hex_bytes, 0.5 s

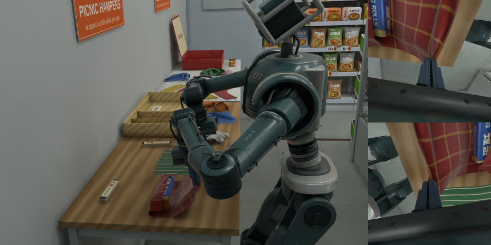R 48 563 1252, 16 99 -2, -98 16 14, 2. L 14 584 1086, 15 99 -2, 98 -15 -13, 2. Base. Camera 706, -1 34 94, 100 4 0

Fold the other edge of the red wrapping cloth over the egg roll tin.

7FAA11637800800800FFA8066466817EF7F3800FFF800800800
